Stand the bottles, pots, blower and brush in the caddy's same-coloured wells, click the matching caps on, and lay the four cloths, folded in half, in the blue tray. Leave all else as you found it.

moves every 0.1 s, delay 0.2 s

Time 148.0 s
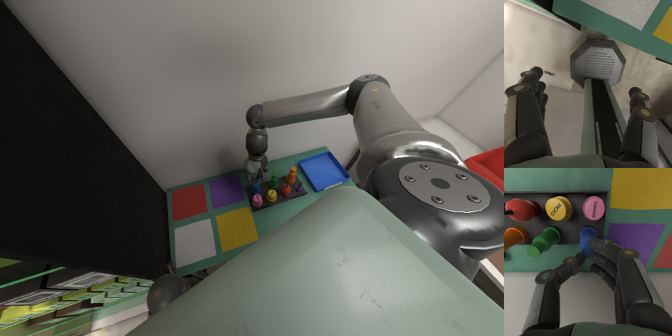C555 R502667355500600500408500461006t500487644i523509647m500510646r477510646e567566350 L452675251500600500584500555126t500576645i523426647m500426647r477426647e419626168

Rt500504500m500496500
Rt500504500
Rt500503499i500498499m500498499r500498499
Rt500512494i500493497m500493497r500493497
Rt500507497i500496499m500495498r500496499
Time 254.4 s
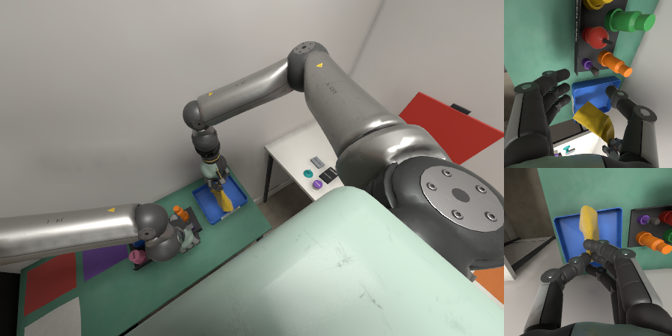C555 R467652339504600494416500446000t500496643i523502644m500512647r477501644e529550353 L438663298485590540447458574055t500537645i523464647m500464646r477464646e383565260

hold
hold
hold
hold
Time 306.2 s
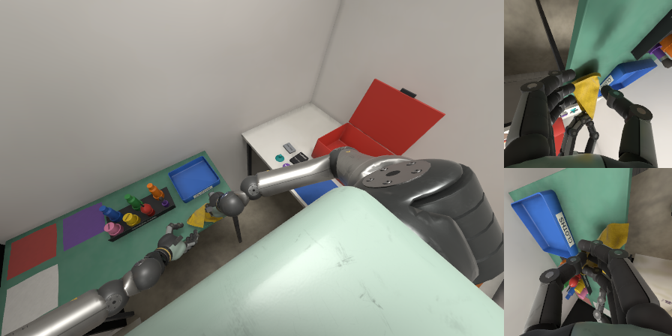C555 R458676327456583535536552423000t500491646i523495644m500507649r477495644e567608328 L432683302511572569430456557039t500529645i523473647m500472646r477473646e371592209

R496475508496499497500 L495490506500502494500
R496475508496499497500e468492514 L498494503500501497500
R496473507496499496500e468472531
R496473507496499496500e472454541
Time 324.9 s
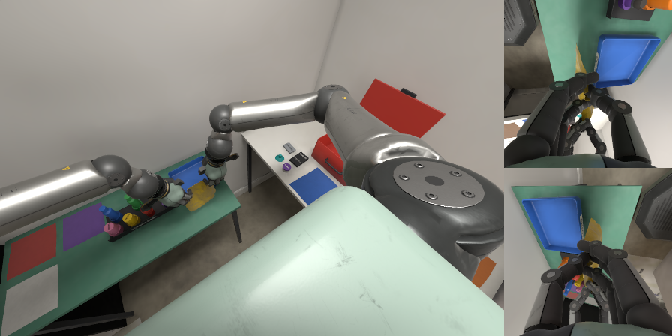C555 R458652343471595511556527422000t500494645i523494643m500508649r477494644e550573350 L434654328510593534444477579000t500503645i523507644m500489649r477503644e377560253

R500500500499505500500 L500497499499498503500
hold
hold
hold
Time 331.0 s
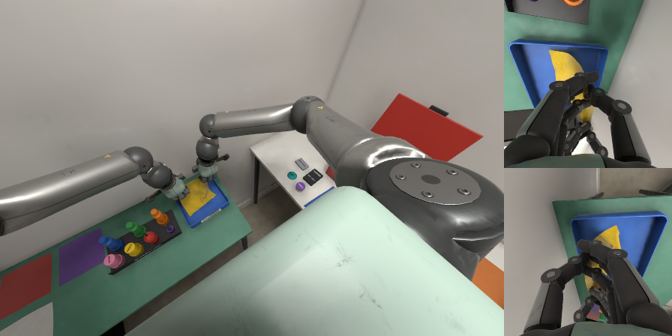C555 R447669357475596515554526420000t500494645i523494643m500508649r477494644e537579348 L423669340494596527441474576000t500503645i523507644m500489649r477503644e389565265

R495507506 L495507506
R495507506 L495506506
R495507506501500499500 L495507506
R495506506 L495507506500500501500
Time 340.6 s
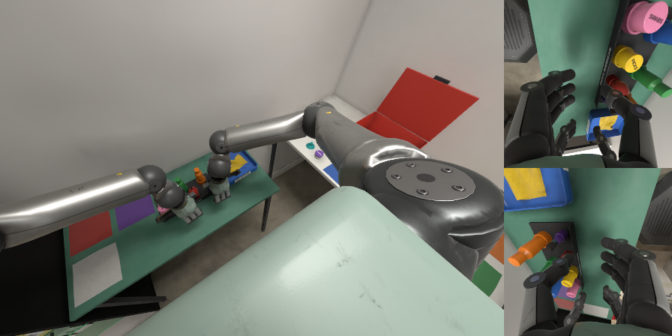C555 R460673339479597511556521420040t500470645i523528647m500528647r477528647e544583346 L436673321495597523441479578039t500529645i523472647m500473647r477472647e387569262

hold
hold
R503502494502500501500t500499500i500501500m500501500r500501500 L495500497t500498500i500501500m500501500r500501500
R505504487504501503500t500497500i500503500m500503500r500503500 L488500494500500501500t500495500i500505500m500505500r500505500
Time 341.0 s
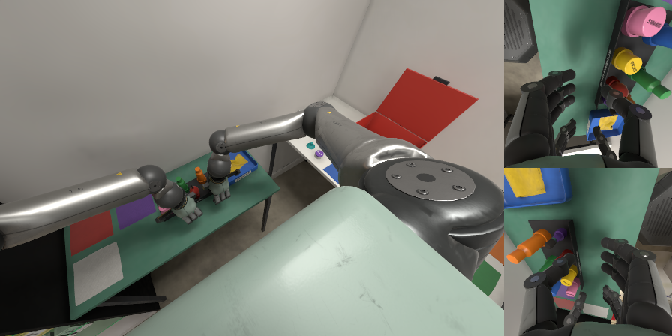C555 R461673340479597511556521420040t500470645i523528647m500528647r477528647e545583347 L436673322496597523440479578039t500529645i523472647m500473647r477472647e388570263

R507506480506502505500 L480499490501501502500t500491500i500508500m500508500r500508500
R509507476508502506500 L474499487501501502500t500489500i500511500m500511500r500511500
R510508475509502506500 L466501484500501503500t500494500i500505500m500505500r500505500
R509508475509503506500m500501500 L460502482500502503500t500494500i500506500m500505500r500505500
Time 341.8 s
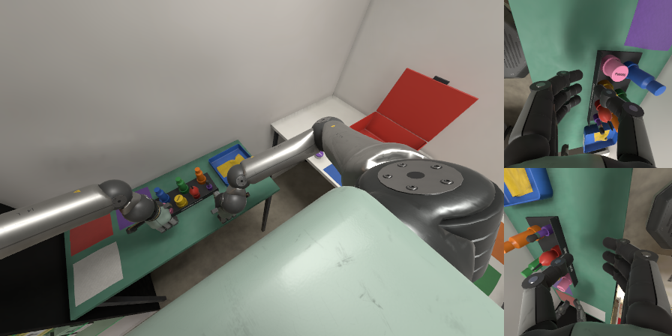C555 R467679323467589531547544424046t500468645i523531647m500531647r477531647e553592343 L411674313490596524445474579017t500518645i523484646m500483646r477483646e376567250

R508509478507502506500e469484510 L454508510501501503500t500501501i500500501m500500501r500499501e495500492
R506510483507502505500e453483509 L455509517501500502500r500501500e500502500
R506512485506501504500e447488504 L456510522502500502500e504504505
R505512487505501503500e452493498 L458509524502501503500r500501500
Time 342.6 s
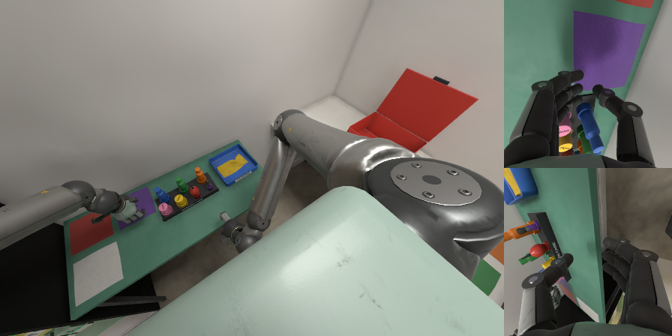C555 R472688309459577549538563432046t500468645i523531647m500531647r477531647e527586344 L373681325483595527448468580014t500516645i523485647m500485647r477485647e374567246

R501504496502500501500 L485514509501500501500
L492517507
R501500499 L496516504
L498511503
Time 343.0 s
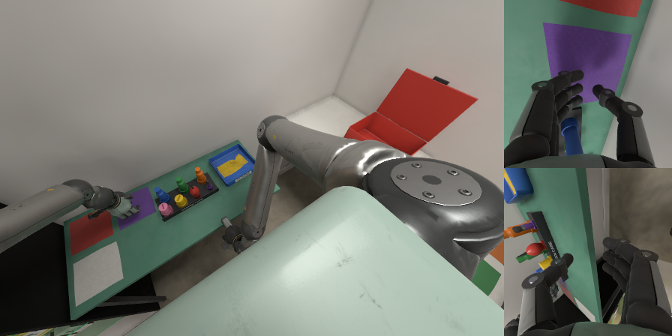C555 R472692307457574552536567435046t500468645i523531647m500531647r477531647e515588339 L365686331482594529449466579014t500516645i523485647m500485647r477485647e378571250

L499505501
hold
hold
L501499499
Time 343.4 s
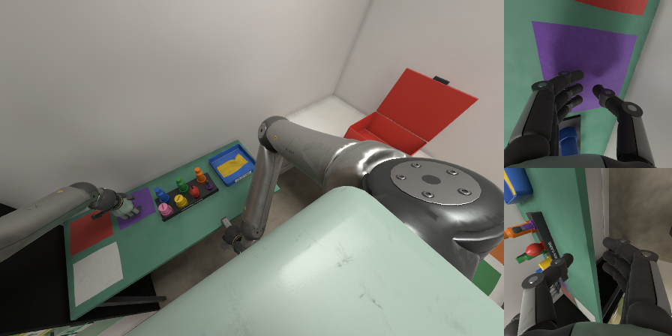C555 R472692306458574552536567435046t500468645i523531647m500531647r477531647e515588339 L363692332482594529449466579014t500516645i523485647m500485647r477485647e381576252

L501500499
L501502499
L501505499
L501505499
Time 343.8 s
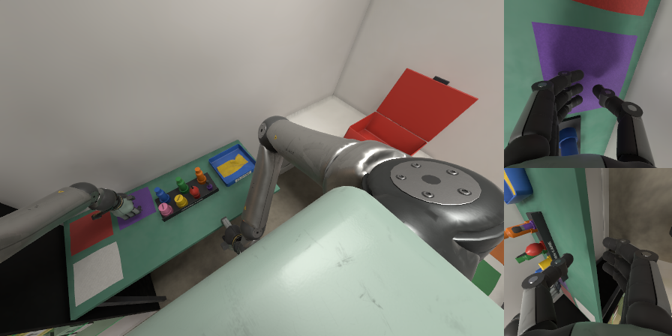C555 R472692306458574552536567435046t500468645i523531647m500531647r477531647e516588339 L363692332482594529449466579014t500516645i523485647m500485647r477485647e381576253

L501504499500499501500
L501502499
L501502499500500500500
L501502499
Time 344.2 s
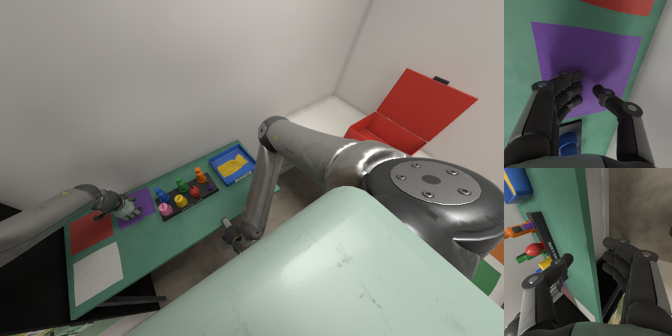C555 R472692306458574552536567435046t500468645i523531647m500531647r477531647e516588339 L363695332481594529449466579014t500516645i523485647m500485647r477485647e382578253

L501503499
hold
hold
Li500499500m500499500
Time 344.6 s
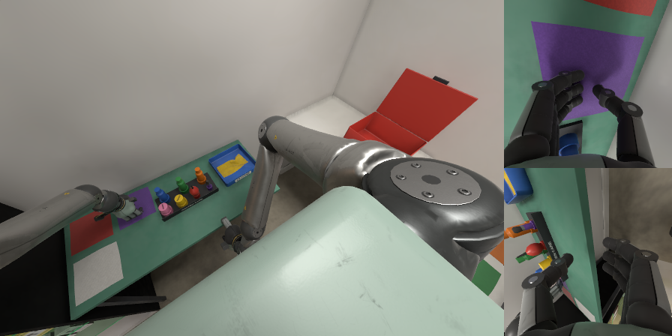C555 R472692307458574552536567435046t500468645i523531647m500531647r477531647e515588340 L362695332481594529449466579013t500516645i523486647m500486646r477486646e382579254

hold
L501502499
L503502495r500498501
L507502490i500498501
L511501483
L514501478m500497502
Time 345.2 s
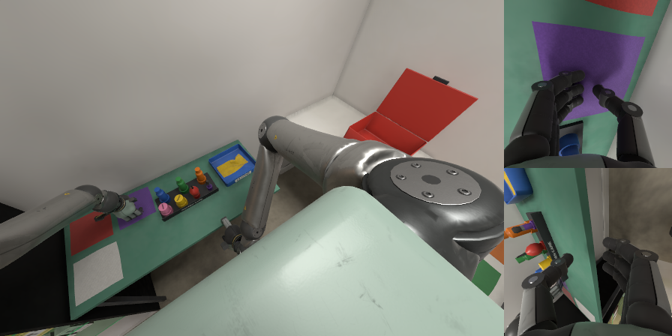C555 R472692307458574552536567435046t500468645i523531647m500531647r477531647e515588339 L363695332481594529449466579012t500516645i523487646m500486646r477487646e382579253

L516501475i500496502m500496502r500495502
L516501474i500495502
L515501475m500495502r500494502
L516501475i500495502
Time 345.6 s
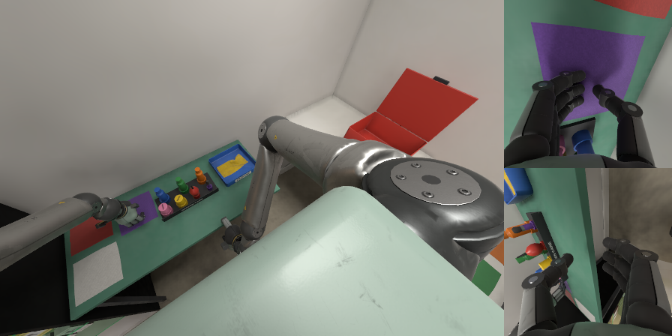C555 R472692307458574552536567435046t500468645i523531647m500531647r477531647e516588339 L368696324481594529449465579011t500516645i523487646m500487646r477487646e377577247

L516501474m500495502
L516502474i500494501m500494501r500494501e493497488
L516502474i500494501e494498489
L516502474m500494501r500494501e495499490
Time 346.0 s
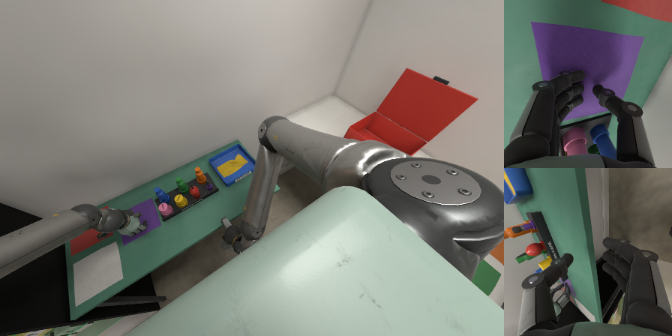C555 R472692307458574552536567435046t500468645i523531647m500531647r477531647e516588339 L373695316481594529449465579012t500516645i523486646m500487647r477486646e372575240

L516502474
L516502474i500495502
L516502473499499500500
L516502474
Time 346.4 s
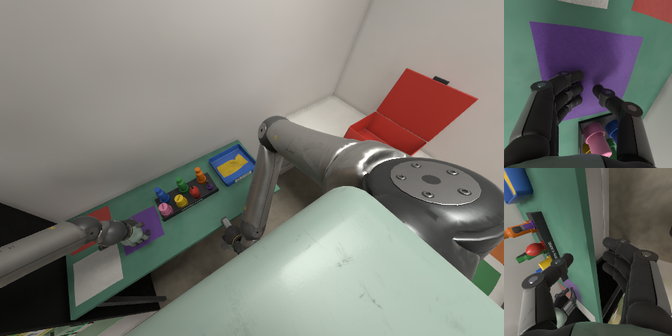C555 R472692307458574552536567435046t500468645i523531647m500531647r477531647e516588339 L380695305481594529449465578014t500516645i523485646m500485646r477485646e370574235

L516502474r500496502
L516502474
L516502475
L515502476m500496502
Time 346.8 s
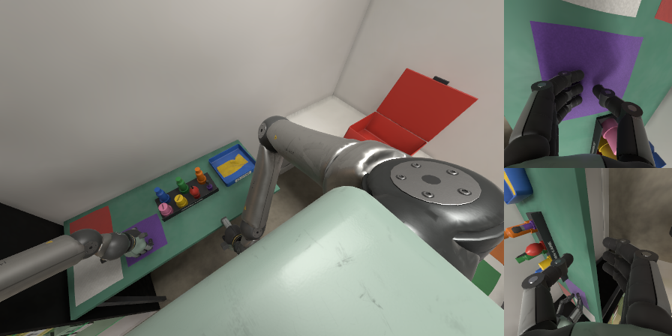C555 R472692307458574552536567435046t500468645i523531647m500531647r477531647e516588339 L386695295480594529448465578014t500516645i523485646m500485646r477485646e367574229

L513502480e498507486
L509502485e499508487
L505502490
hold
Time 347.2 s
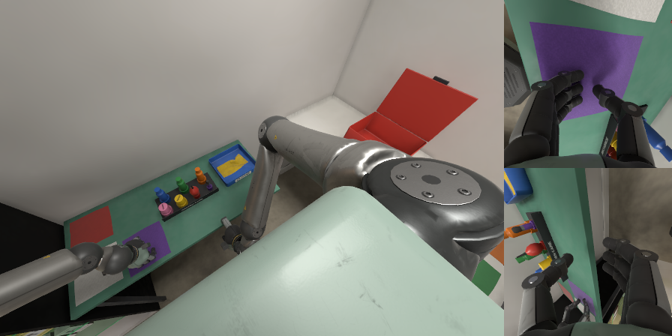C555 R472692307458574552536567435046t500468645i523531647m500531647r477531647e516588340 L391695287480594529448465578014t500516645i523485647m500485647r477485647e366575224

L502502496
hold
L503502496
L508502496
L515502497
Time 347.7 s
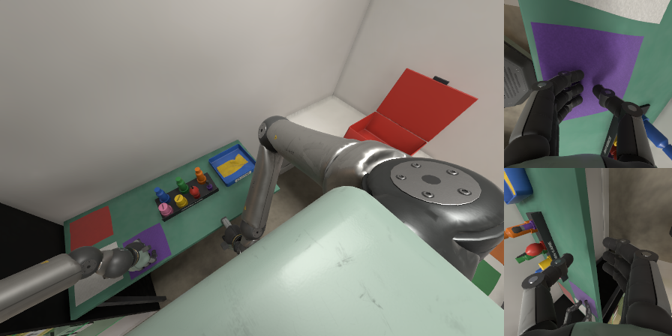C555 R472692307458574552536567435046t500468645i523531647m500531647r477531647e516588339 L392695286481594529448465578013t500516645i523485647m500485647r477485647e366576222

L522502498
L526502499
L528502502
L528502505
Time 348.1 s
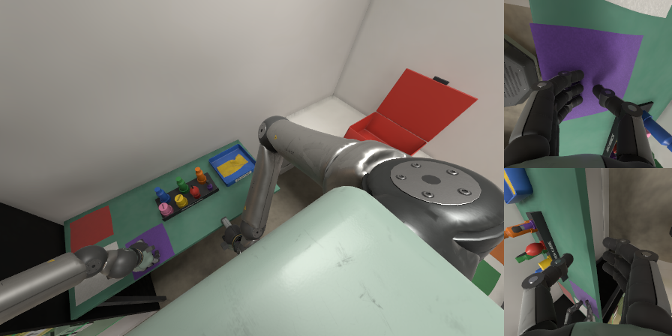C555 R472692307458574552536567435046t500468645i523531647m500531647r477531647e516588340 L396695286480594529448465578013t500516645i523485647m500485647r477485647e367578224

L528502509r500494502
L529502513m500495502
L529502515
L530502517
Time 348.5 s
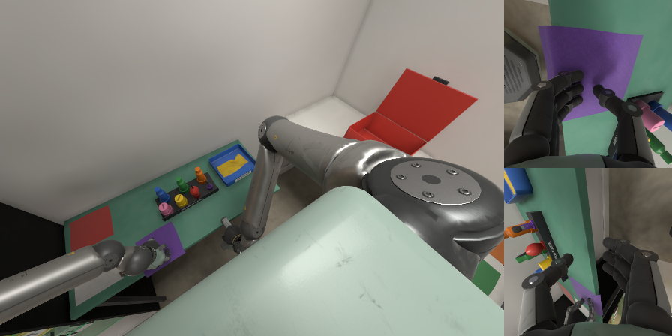C555 R472692307458574552536567435046t500468645i523531647m500531647r477531647e516588340 L405695287480594529448465578013t500516645i523485647m500485647r477485647e370581230

L530503517m500495501r500495501
L531503517e519511525
L531502517i500497502e520510525
L530502518e520511523
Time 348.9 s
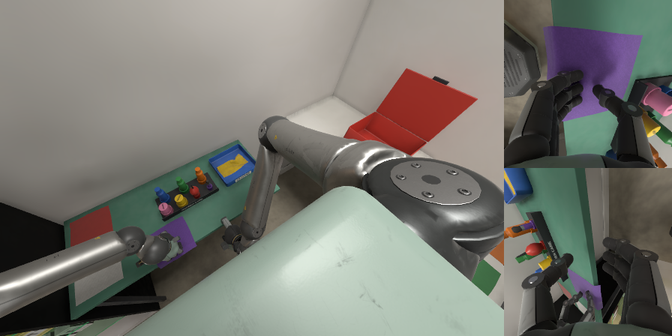C555 R472692307458574552536567435046t500468645i523531647m500531647r477531647e516588340 L417695294480594528448466578013t500516645i523484647m500485647r477485647e376586239

L528502517e520511520
L526502515e519509518
L523502513i500496501r500496502
L517502509
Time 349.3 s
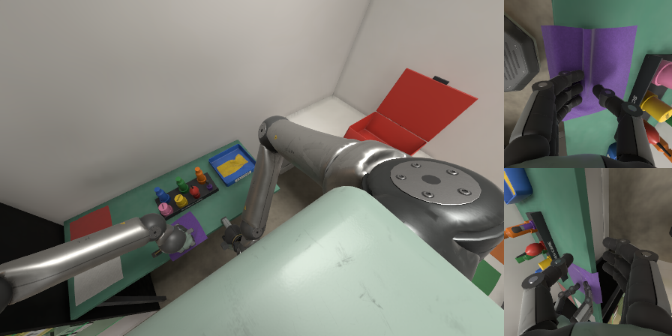C555 R472692307458574552536567435046t500468645i523531647m500531647r477531647e516588340 L428695301480594528448466578014t500516645i523485647m500484647r477484646e384590248

L511502505
hold
Lm500497502
Lr500497502
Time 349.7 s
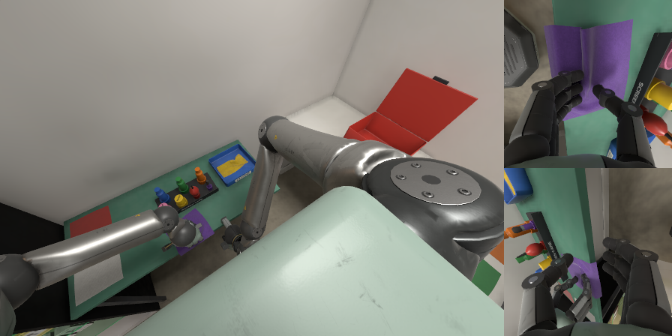C555 R472692307458574552536567435046t500468645i523531647m500531647r477531647e515588340 L434695305480594528448466578015t500516645i523485647m500484647r477484647e389592253

Lt500502500i500495501m500496502r500495502
R498501498 L502498500t500505500i500491500m500492501r500491501
R495503497 L502493500t500508500i500487500m500487501r500486501
R494504496 L500490498t500511500i500487500m500484500r500483500
R494503495 L499488496501500500500t500512500m500489499r500488499
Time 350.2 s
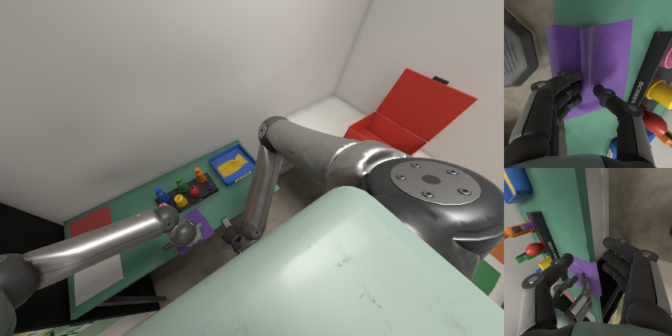C555 R471692307458574552536567435046t500468645i523531647m500531647r477531647e516588339 L435695305481594528448466578018t500518645i523482647m500482648r477482648e389592253

R494503494500500501500 L498490490504500501500t500510500m500495499r500495499
R493504495 L497494483508500502500i500498499r500500499
R493504495 L498498476510500502500
R493504495 L497499473511499502500
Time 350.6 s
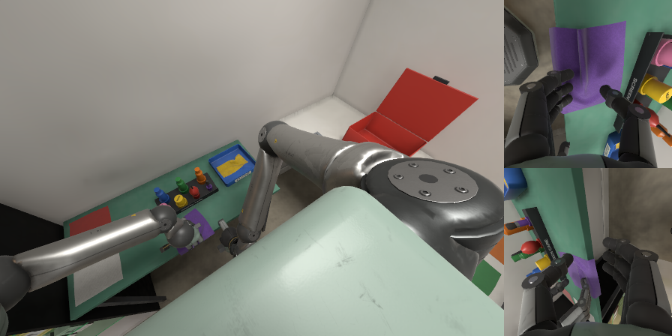C555 R468694305457574552536567435046t500468645i523531647m500531647r477531647e515591337 L434691303480593531448464577043t500529645i523470647m500468647r477467647e386590250

R493503496 L497499472511499503500
R494504496 L498499472511500503500
R494504496 L499503476510500502500
R494503496 L498506482509499502500
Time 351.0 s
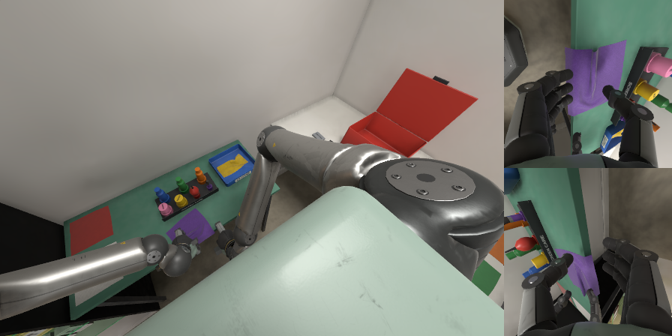C555 R465696303457574552536567435046t500468645i523531647m500531647r477531647e515594336 L433690293477586545449450570046t500533645i523469646m500469647r477468647e380589243

R495503497 L501508489506499502500e508502510
R497502497 L501508493503500502500e496522478
R497501496 L499508494502499501500e494529468
R496501496 L498507495503500501500e500527473
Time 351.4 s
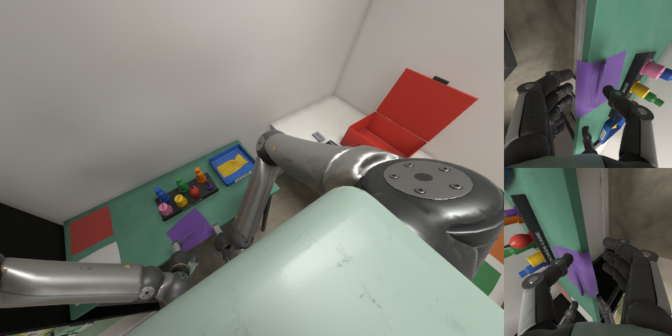C555 R462698302457574552536567435046t500468645i523531647m500531647r477531647e514596334 L432692285474579555451440563046t500533645i523469646m500469647r477468647e383583251

R495503497499500501500 L499510496504500502500e507530478
R495503497 L500514495504500502500e512529484
R495504497 L501515496504500502500e513525488
R494504496 L501512497504500502500e512520491
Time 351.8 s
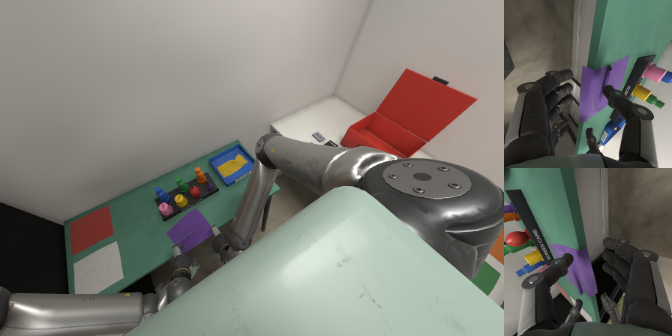C555 R461699301457574552535567434046t500468645i523531647m500531647r477531647e513597333 L432696284472577557452437561046t500533645i523469646m500469647r477468647e383596240

R494504495 L501507497e508513494
R494503496e495504495
R496501497
hold
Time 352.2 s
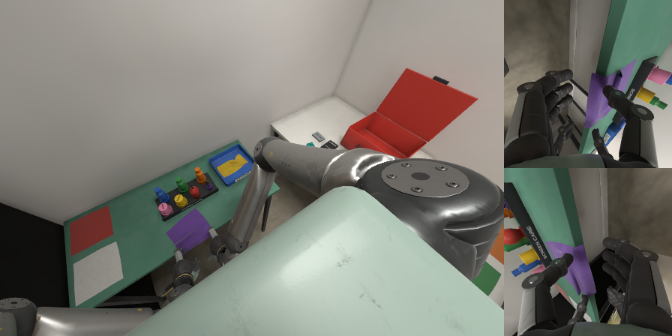C555 R458701299457574552535567434046t500468645i523531647m500531647r477531647e512599331 L431701282470574560453434558046t500533645i523469646m500469647r477468647e387604236

R501500500
hold
hold
hold
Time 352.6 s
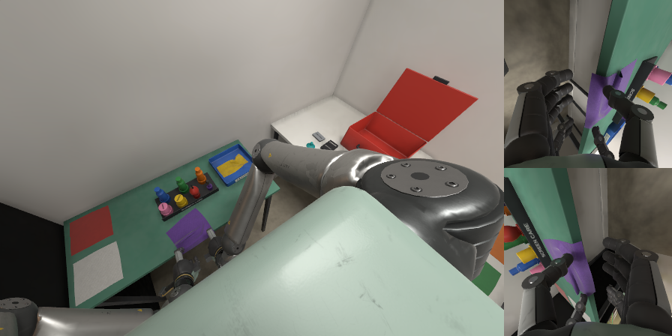C555 R456701298457574552535567434046t500468645i523531647m500531647r477531647e511600330 L431701282470574560453433558046t500533645i523469646m500469647r477468647e388604236

R500498502t500497500i500503500m500503500r500503500 L500498500t500503500i500497501m500498500r500498500
R499497503 L499498502t500502500i500498501m500499500r500499500e497501492
R499498502 L498498504t500505500i500495500m500496500r500496500e496502487
L497498504t500501500i500499500m500499500r500499500e496502487
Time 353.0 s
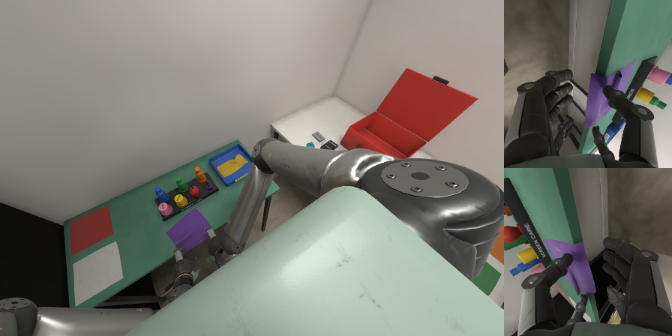C555 R456701299457574552535567434048t500467645i523532647m500532647r477532647e511600330 L431701283470574560453433558048t500533645i523468647m500468647r477468647e387604236

L497498506t500504500i500496500m500496500r500496500e496501488
L497498507t500501500i500499500m500499500r500499500e496501488
L496498507t500505500i500496500m500495500r500495500e496501488
L496499508t500501500i500499500m500499500r500499500e496502488
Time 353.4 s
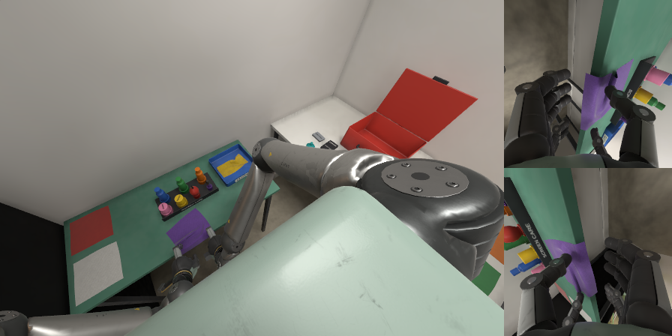C555 R456701300457574552535567434051t500465645i523533647m500533647r477534647e511599331 L430701285470574560453433558053t500536645i523465647m500465647r477465647e386605231

L496499509t500504500i500496500m500496500r500496500e497502488
R501499500 L496498509t500501500i500499500m500499500r500499500e497501490
L496497508t500505500i500496500m500495500r500496500e497499493
L496498507t500507500i500493500m500493500r500493500
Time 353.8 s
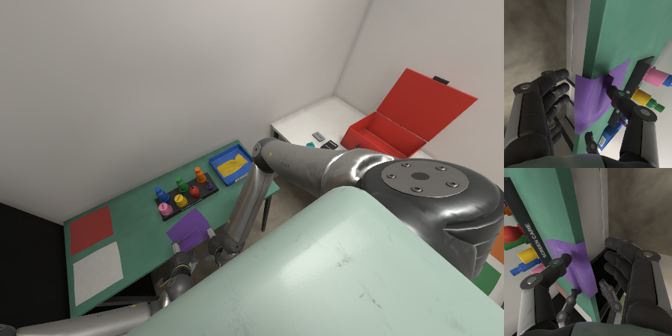C555 R456701299457574551535566434051t500465645i523533647m500533647r477534647e511599331 L428700289470574560453433558057t500538645i523463647m500463647r477463647e384606226

L497499506t500508500i500492500m500492500r500492500
Rt500498500i500502500m500502500r500501500 L498500505
R499499503 L498499504
R498498506m500501500 L498499503
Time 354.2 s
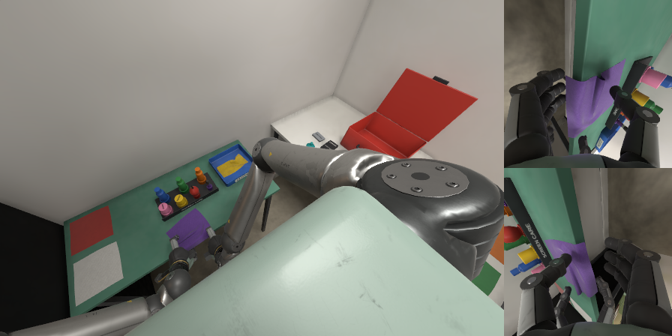C555 R456701300457574551535567434051t500465645i523533647m500534647r477534647e511599331 L426700292470574560453433558071t500545645i523456647m500456647r477456647e383605224

R497498509 L499499502
R497498509
R496498509 L503497497
R496499508 L505495494t500499500i500501500m500501500r500502500
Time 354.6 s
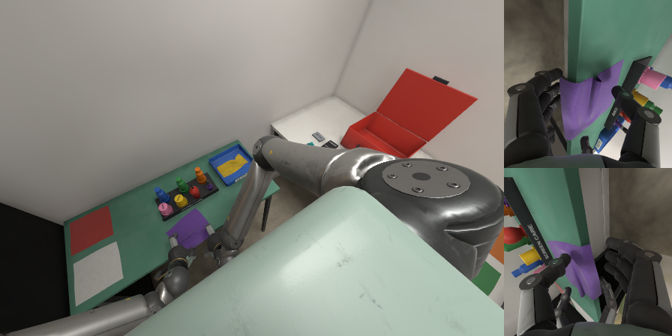C555 R455700302457574552535567434054t500464645i523535646m500535647r477534647e512598332 L425700294470574560453433558075t500547645i523454647m500454647r477454647e383605223

R496499508 L505493494i500500499m500500499r500501500
R497499506 L504491495t500495500i500502500m500502500r500502500e500501496
R498499504 L503490496t500497500i500502500m500502500r500502500e500502493
R499499502 L503492495t500496500i500505500m500505500r500505500e500502494
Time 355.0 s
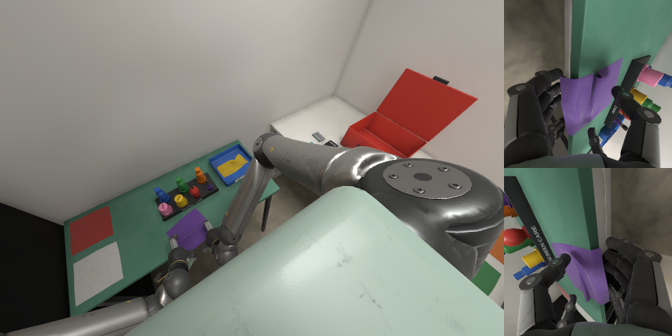C555 R452700306457574552535567434054t500463645i523535646m500535647r477534647e512597333 L426698292470574560453433558074t500547645i523454647m500455647r477455647e382605224

R500498501 L504494495t500496500i500505500m500505500r500505500e501503495
R501496500t500502500i500498500m500498500r500498500 L504496496t500496500i500505500m500505500r500505500e502504496
R502494498i500499500m500499500 L503498497t500495500i500505500m500505500r500505500e502503498
R503494497t500505500i500497500m500497500r500497500 L503500497t500495500i500505500m500505500r500505500e502502499
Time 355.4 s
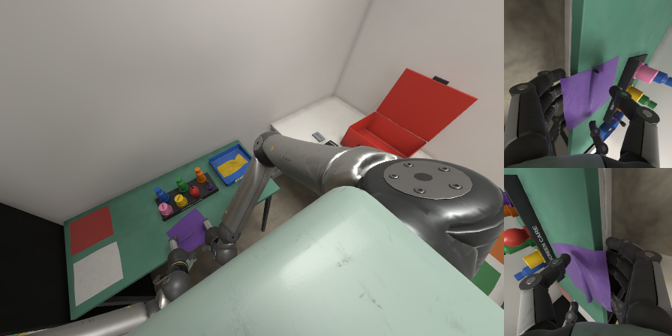C555 R452700307457574551535567434054t500463645i523535646m500535647r477534647e512596333 L427695290470574560453434558066t500542645i523459647m500459647r477459647e382606221

R502495497t500502500r500497500 L503501497t500495500i500505500m500505500r500505500e503504498
R502495497t500505500i500495500m500495500r500495500 L503502497t500495500i500505500m500505500r500505500e503505495
R502496497t500505500i500495500m500495500r500495500 Lt500495500i500505500m500505500r500505500
R502496497i500495500m500495500r500494500 L502501498t500495500i500505500m500505500r500505500
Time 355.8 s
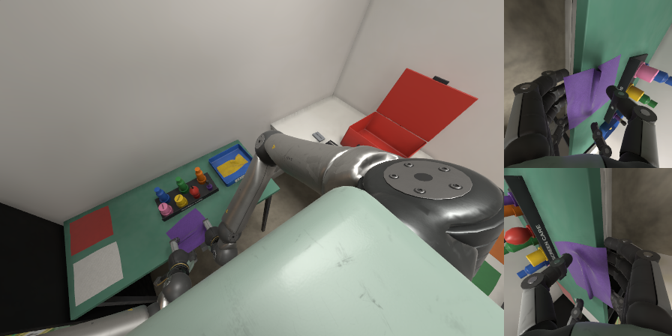C555 R452697306457574552535567434048t500466645i523533647m500532647r477532647e513596334 L428695289470574560453434558055t500538645i523464647m500464647r477465647e383607221

R502499498t500505500i500495500m500495500r500495500 L502502497t500495500i500505500m500505500r500505500
R502501498t500505500i500495500m500495500r500494500 L503501497t500495500i500505500m500505500r500505500
R502501497t500505500i500495500m500495500r500495500 L503501498t500494500i500505500m500505500r500505500e503503497
R502501497t500505500i500495500m500495500r500495500 L503501498t500494500i500505500m500505500r500505500e504505495
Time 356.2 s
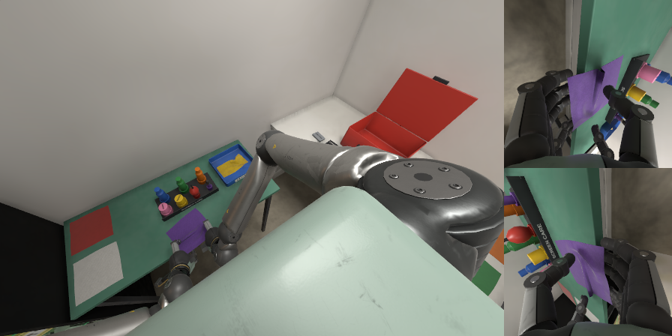C555 R453697306457574551535567434038t500471645i523527647m500527647r477525647e514596334 L428696288470574560453433558045t500533645i523469647m500470647r477470647e384608220

R502502497t500505500i500495500m500495500r500495500 L502501497t500494500i500505500m500505500r500505500
R502502497t500505500i500495500m500495500r500495500 L502502497t500494500i500505500m500505500r500505500
R501501498t500505500i500495500m500495500r500495500 L502502497t500494500i500505500m500505500r500505500
R501501498t500505500i500495500m500495500r500495500 L503501498t500494500i500505500m500505500r500505500
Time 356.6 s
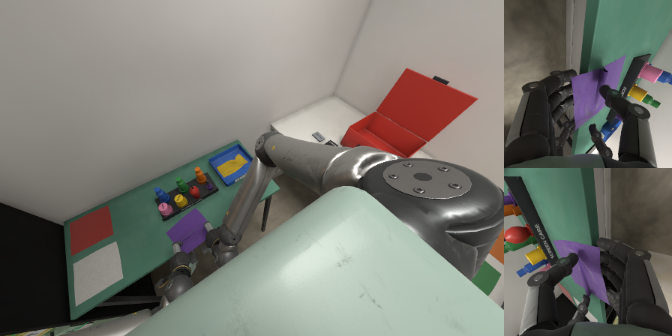C555 R453697304457574552535567434027t500477645i523521647m500521647r477520647e513596334 L429697288470574560453433558033t500526645i523475647m500475647r477476647e385609219

R502502497t500505500i500495500m500495500r500495500 L503501498t500494500i500505500m500505500r500505500
R503502497t500505500i500495500m500495500r500495500 L503501498t500494500i500505500m500505500r500505500
R502501498t500505500i500495500m500495500r500495500 L503501497t500494500i500505500m500505500r500505500
R502501498t500505500i500495500m500495500r500495500 L503501497t500494500i500505500m500505500r500505500e503505494
